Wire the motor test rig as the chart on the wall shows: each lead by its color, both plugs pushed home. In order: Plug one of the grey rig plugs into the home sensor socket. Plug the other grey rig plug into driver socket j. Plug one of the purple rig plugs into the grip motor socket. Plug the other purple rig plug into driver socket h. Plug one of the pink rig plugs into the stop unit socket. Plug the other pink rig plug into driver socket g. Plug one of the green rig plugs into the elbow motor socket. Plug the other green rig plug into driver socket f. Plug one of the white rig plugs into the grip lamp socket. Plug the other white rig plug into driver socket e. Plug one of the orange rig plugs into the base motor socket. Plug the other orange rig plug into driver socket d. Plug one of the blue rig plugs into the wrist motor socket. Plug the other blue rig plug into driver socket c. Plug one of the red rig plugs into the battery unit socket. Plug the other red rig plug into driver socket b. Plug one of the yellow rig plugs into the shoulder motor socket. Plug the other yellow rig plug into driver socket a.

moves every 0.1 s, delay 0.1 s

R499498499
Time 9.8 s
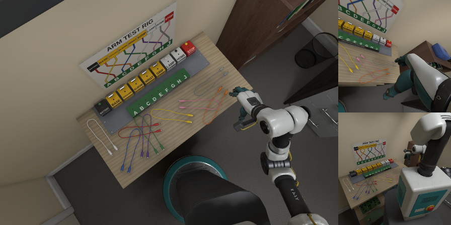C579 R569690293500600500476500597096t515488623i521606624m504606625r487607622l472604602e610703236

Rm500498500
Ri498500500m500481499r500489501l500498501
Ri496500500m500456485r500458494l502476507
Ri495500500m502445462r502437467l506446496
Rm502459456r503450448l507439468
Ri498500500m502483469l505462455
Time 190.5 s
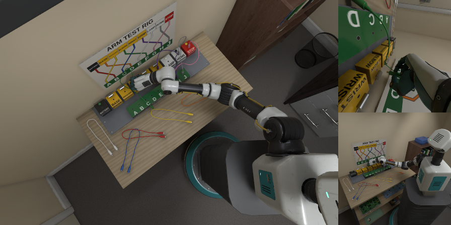C579 R450747344432552552437496422002t517534606i519557607m507545563r490543556l478542551e573724316

R501516500
R501511499
R501506499
R501505499
R501503499
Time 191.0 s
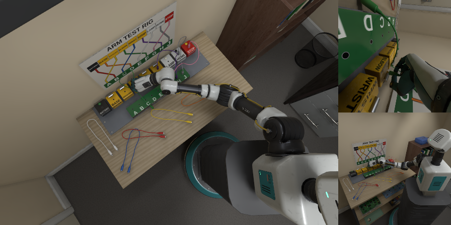C579 R450755344434555551437496423002t517534606i519557607m507545563r490543556l478542551e572725314

R501502499
R501502499
hold
Rt502505498i501495498
Rt502506497i501494497
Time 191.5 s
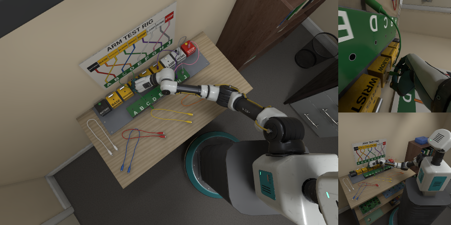C579 R450756344434555551437496422002t516535606i519557607m507545563r490543556l478542551e572725314

Rt502508497i501493497
Rt502509496i501492496
Ri501491495
R502500499499500500500t503515492i503486492
R502501499497500503500t504519489i504483489
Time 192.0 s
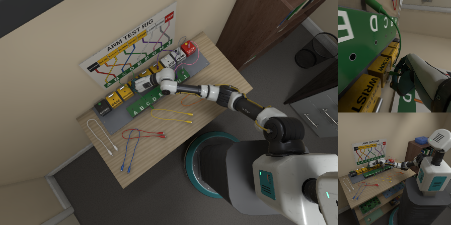C579 R450756344434555551437496422001t517535606i518557607m507545563r490543556l478542551e572725314

R502503499495500504500i504483488
R502506499496501503500t504521488i504482488
R502508499497501502500
R502510499497500502500
R502510499
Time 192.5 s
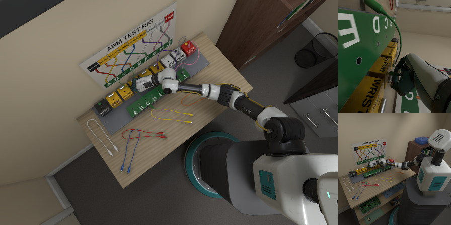C579 R450757344430553548437487423000t515535606i518557608m507545563r490543556l478542551e573725315

R502509499
R502506498
R501503498501500498500
R501502498
R501501498501500498500
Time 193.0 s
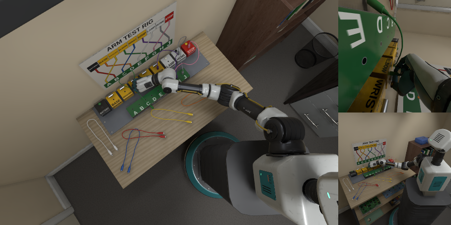C579 R450758344431554548437488423000t515536606i518557608m507545563r490543556l478542551e573725315

hold
hold
R501499498t503515491i503485491
R502497497t501505497i501494497
R506495494t500499500i500501500
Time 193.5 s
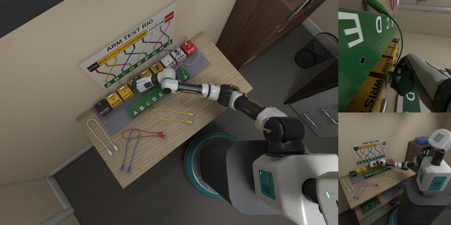C579 R450758344431554548437489423001t515535606i519557608m507545563r490543556l478542551e573725315

R512492490t500497501i499503500
R518486486t500495501i499505500
R522480483t501494500i499508500m500499505r500499502l500500503
R524476478500501499500i499506500m500498507r500498506l500499503
R525473471499501496500t502498500m500499508r500499504l501498506
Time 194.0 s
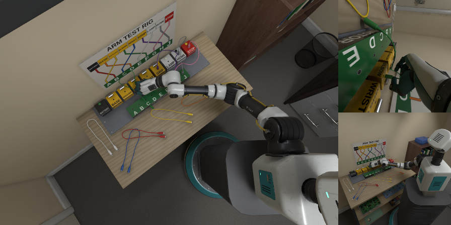C579 R459751337432555549437489423011t516529606i517565608m507543567r490542559l478541553e584725319

R526475462498503491500m500500506
R527479455497504487500t501500500m500501504r500500502l500500503
R527488453496506484500l500500502
R523498455495507483500i500499500r500500502
R520510456495507481500m500500501r500500502
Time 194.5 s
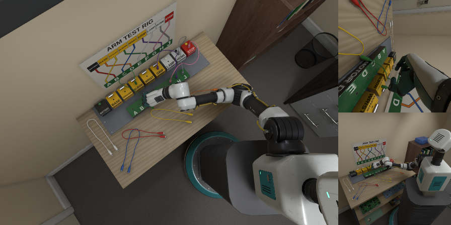C579 R473744316450571550430500429012t517528606i517566608m507544573r490541563l478540558e588730313

R517519459495507479500r500500502l501500501
R510526472496506483500r500500502
R503527485497504488500
R500521496498502493500r500499501
R500510500r500499501
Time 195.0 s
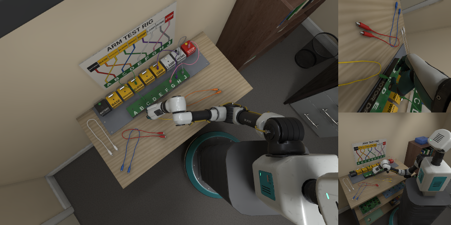C579 R478756305473583548425513435011t517528606i517565608m507544574r490541565l479540559e580739294

R500503500
hold
hold
hold
R499514505502499503500
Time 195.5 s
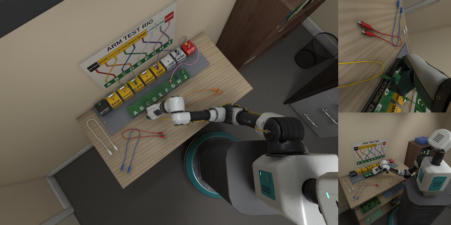C579 R477758305474584548425514435011t517528606i517565608m507544574r490540566l479540559e580739294

R497528511503498505500
R495529514
R493518513
R492510511501500501500
R494506508
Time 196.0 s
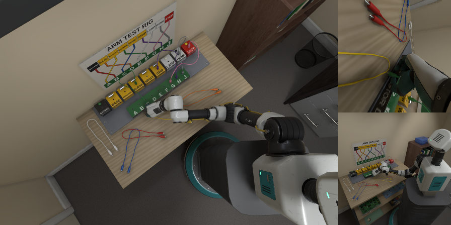C579 R474769311469581550426512434011t517528606i517565608m507544574r490540566l479540559e582739296

hold
R500499501
hold
Rt500505500i501495500
hold
Ri501494500
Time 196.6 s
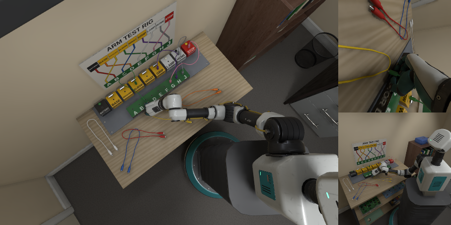C579 R473770312469581550426512434008t517530606i518563608m507544574r490540566l479540559e582739296

Rt500502500i500494500
Ri500495500
Rt500499499i500498498
Rt501503497i501495496m500500498r500500498l500500499
Rt502508495i502492494m500500497r500500497l500500497
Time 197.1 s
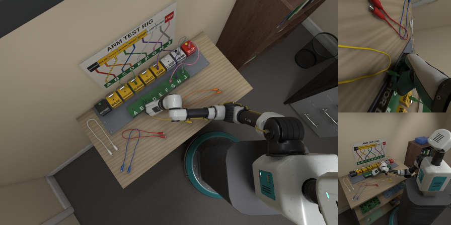C579 R473770312469581550426512434004t517532606i518557608m507544574r490540566l479540559e582739296

R501496498t501510496m500500497
R501492498t501510496i502490496m500500497r500500497l501500497
R502486497m500500497r500500497
R503478496m500500497l501501498
R504475495m500500497r500500497l500500498
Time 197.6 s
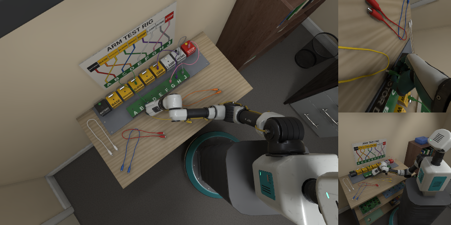C579 R474766312469581550426512434001t518534606i520556608m507544569r490540561l479540555e582738297

R503476496
R502483497i501490494m500500497r500501497l500500498
hold
Rm500500497l500501498
hold
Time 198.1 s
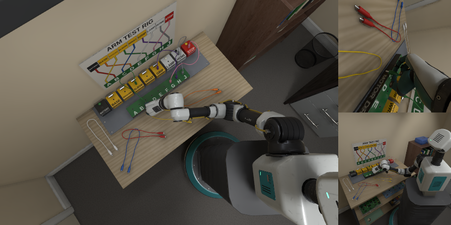C579 R475758311469581550426512434001t518534606i521556608m507544565r490541558l479540552e581738298

R501498499m500501498r500501499l500501499
R501495499
R503482500
R505465502501501501500r499501499
R510449504504506504500
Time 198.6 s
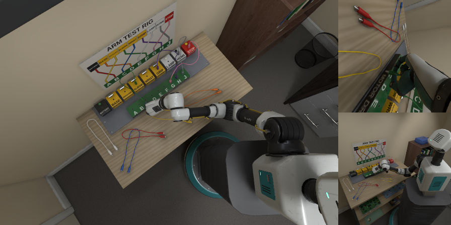C579 R475754311469581550425512434001t518534606i521556608m507545563r490542557l478541551e581736301

R515441507507511507500
R521442511510516511500
R525449515513520514500
R526467519514522515500
R524483523515523515500
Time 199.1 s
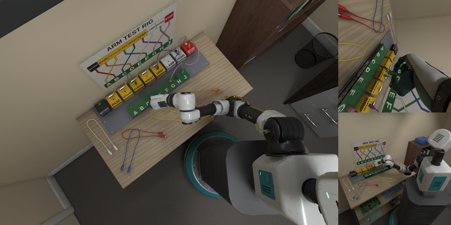C579 R484727317471566569410506457001t518534606i521556608m507545563r490542556l478541551e584737301

R519504531514522515500
R514522538514521514500
R509540542512517512500
R504549539510513509500
R501546530506507505500
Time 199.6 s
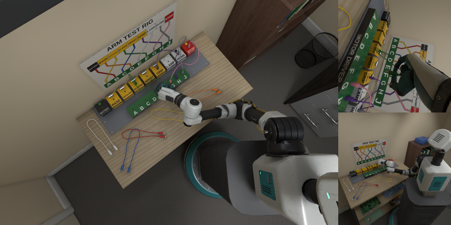C579 R493735336486544589401489490001t518535606i521556608m507545563r490542556l478541551e599738302

R500535518503503502500t503510495r500501500
R500521509
R500511504
R500503501
hold
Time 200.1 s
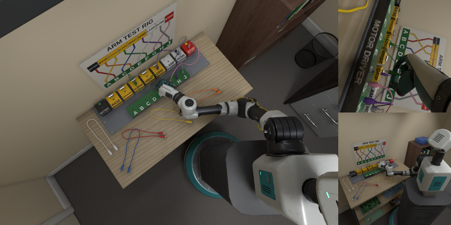C579 R492749344489540591401487494001t519534606i521556608m507545563r490543556l478541551e600738303

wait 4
R500499499
hold
hold
hold
R500507500
R499515500501499500500
R499517500
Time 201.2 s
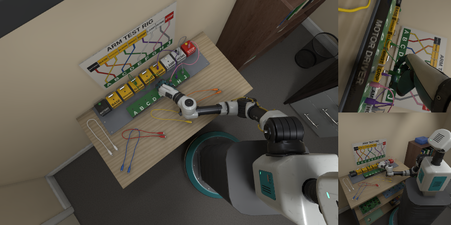C579 R492751344489540591401487494001t519534606i521556608m507545563r490543556l478541551e600738302

R500512500
R501508499
R501506499
R500504499
R500503499
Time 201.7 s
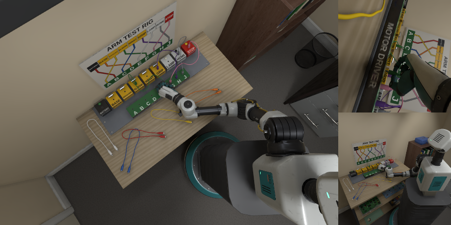C579 R492757344488539591401487493001t519534606i521556608m507545563r490543556l478541551e601739300

hold
R501501499
hold
hold
R501502497500500501500t503512494i500488493
